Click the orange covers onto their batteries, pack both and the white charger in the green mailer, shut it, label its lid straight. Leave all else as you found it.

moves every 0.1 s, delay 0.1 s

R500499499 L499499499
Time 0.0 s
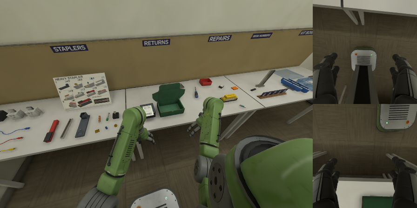C545 R577662345500600500404500472126t518426647i518574647m482574647r482426647e554619274 L481649316500600500596500528126t518574647i518426647m482426647r482574647e459614247

R500497499 L500498499
R499492499e500493500 L500493499e500493500
R499485499e500486500 L500485499e500486500
R499479499e500481500 L499478498e500480500
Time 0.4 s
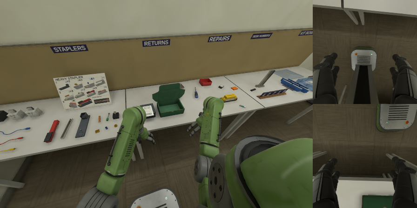C545 R577661345500600500404500472126t518426647i518574647m482574647r482426647e554619274 L481649316500600500596500528126t518574647i518426647m482426647r482574647e459614247

R500474498e500477500 L499474498e500476500
R500473498e500475501 L499473499e500475501
R499474499e500476501 L499475499e500476501
R499478499e500478500 L499478499e500478500
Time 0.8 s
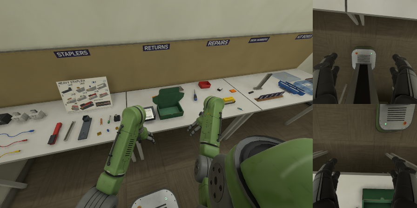C545 R577660345500600500404500472126t518426647i518574647m482574647r482426647e554619274 L481647316500600500596500528126t518574647i518426647m482426647r482574647e459614247

R499478499e500478500 L500478499e500478500
R499477499e500478500 L500477499e500477500
R499476499e500477500 L499477499e500477500
R500476499e500477500 L499477498e500478500
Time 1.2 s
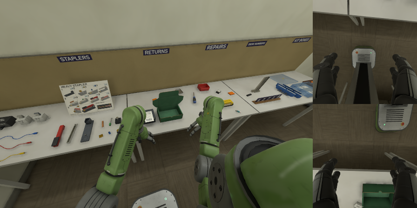C545 R577660345500600500404500472126t518426647i518574647m482574647r482426647e554619274 L481648316500600500596500528126t518574647i518426647m482426647r482574647e459614247

R500478498e500478500 L499478498e500479500
R500479498e500480500 L500479499e500480500
R499482499e500482500 L500483499e500482500
R499488499e499485499 L499488499e499487499
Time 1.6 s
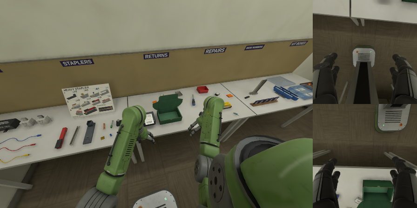C545 R577660345500600500404500472126t518426647i518574647m482574647r482426647e554619274 L481648316500600500596500528126t518574647i518426647m482426647r482574647e459614247

R499495499e500493500
hold
hold
hold
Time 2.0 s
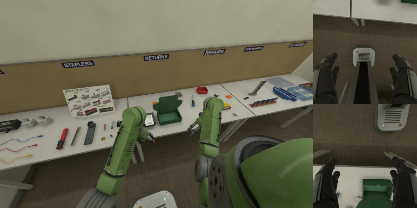C545 R577661345500600500404500472126t518426647i518574647m482574647r482426647e554618274 L481649316500600500596500528126t518574647i518426647m482426647r482574647e459613247

hold
hold
B502497500
B505492499
B509487499
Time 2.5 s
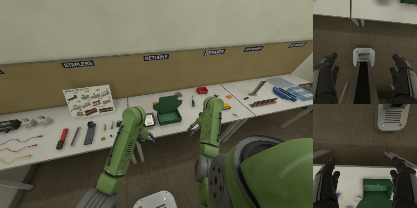C545 R577661345500600500404500472126t518426647i518574647m482574647r482426647e554618275 L481648316500600500596500528126t518574647i518426647m482426647r482574647e459613247

B512482499
B515476499
B518471498
B521467497
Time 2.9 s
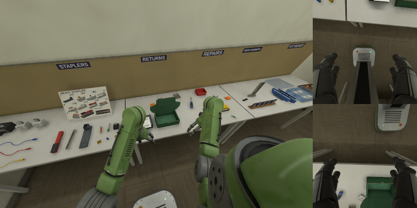C545 R577661345500600500404500472126t518426647i518574647m482574647r482426647e553618274 L481648316500600500596500528126t518574647i518426647m482426647r482574647e458613246

B524463497
B527458497
B529455497
B532451497
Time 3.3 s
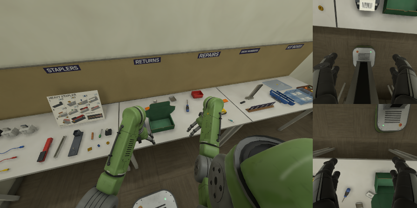C545 R577661345500600500404500472126t518426647i518574647m482574647r482426647e552618273 L481648316500600500596500528126t518574647i518426647m482426647r482574647e457613246

B534448497
B535445496
B536443496
B538441496
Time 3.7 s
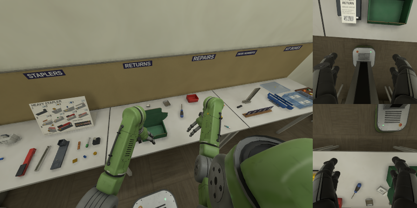C545 R577661345500600500404500472126t518426647i518574647m482574647r482426647e551618272 L481648316500600500596500528126t518574647i518426647m482426647r482574647e457613244

B539439496
B540438496
B540438496
B540438496
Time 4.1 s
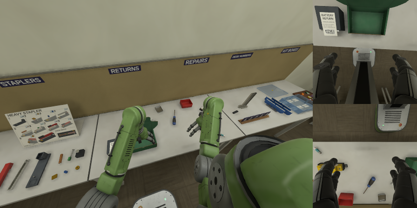C545 R577661345500600500404500472126t518426647i518574647m482574647r482426647e551618271 L481648316500600500596500528126t518574647i518426647m482426647r482574647e456613244

B540438495
B539438495
B538440496
B537442497
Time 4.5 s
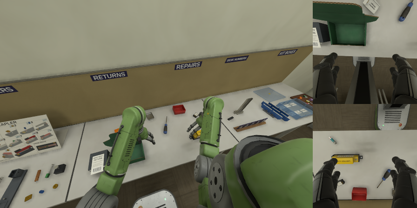C545 R577661345500600500404500472126t518426647i518574647m482574647r482426647e551618271 L481648315500600500596500528126t518574647i518426647m482426647r482574647e456613244

B537443496
B535445496
B533449496
B531452497
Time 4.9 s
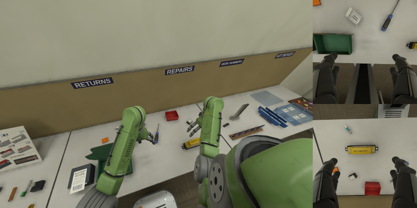C545 R577661345500600500404500472126t518426647i518574647m482574647r482426647e551618271 L480648315500600500596500528126t518574647i518426647m482426647r482574647e456613244

B529455497
B526459497
B523464497
B521468498
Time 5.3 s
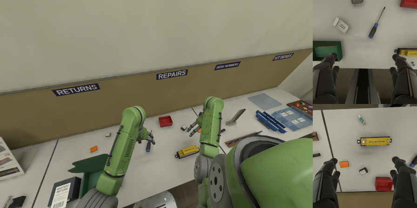C545 R577661344500600500404500472126t518426647i518574647m482574647r482426647e551618272 L480648315500600500596500528126t518574647i518426647m482426647r482574647e456613244

B518473499
B515478499
B511483499
B508488499
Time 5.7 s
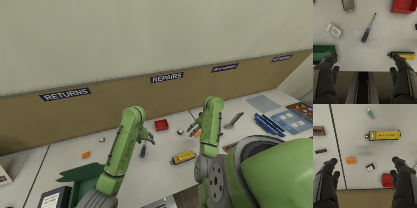C545 R576661344500600500404500472126t518426647i518574647m482574647r482426647e553618273 L480648315500600500596500528126t518574647i518426647m482426647r482574647e458613246

L499499497 B504493499
hold
hold
hold
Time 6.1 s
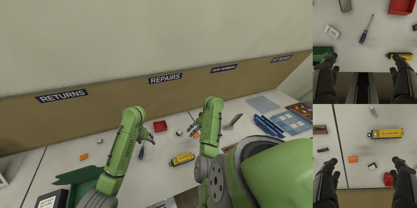C545 R577661344500600500404500472126t518426647i518574647m482574647r482426647e553618273 L480648315500600500596500528126t518574647i518426647m482426647r482574647e458613246

hold
hold
hold
hold
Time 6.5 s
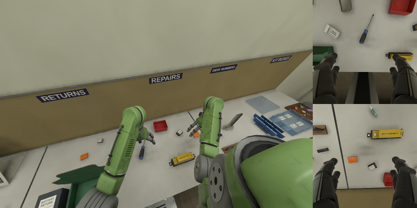C545 R577661345500600500404500472126t518426647i518574647m482574647r482426647e554618274 L481648316500600500596500528126t518574647i518426647m482426647r482574647e459613247

hold
hold
hold
R502505503500507500500t500504500i500496500m500496500r500504500
